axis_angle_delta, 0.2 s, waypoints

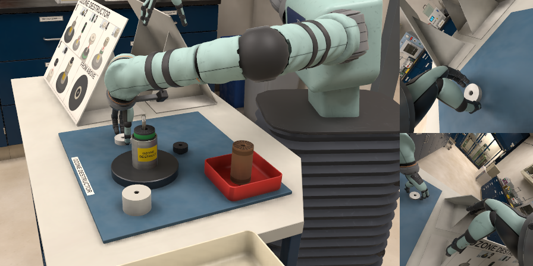R 469 31 1113, 0 0 -100, 100 0 0, 81, tips 13 -10 103, 18 89 104, 3 90 105. L 564 219 887, 0 0 -100, -34 94 0, 47, tips 13 -9 105, 18 -69 105, 3 -69 105. Base. Camera 456 1152 1341, -7 -90 -43, -100 6 3

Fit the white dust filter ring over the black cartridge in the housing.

right position: 0.0 0.0 0.0; rotation: 0.68 -0.73 0.01 0.1
left position: 0.0 0.0 -0.4; rotation: -0.13 0.57 0.81 0.3; gripper: 3.4; thumb: 0.0 -0.6 0.0; index: 0.0 0.8 0.0; middle: 0.0 0.8 0.0
base: 0.0 0.0 0.0
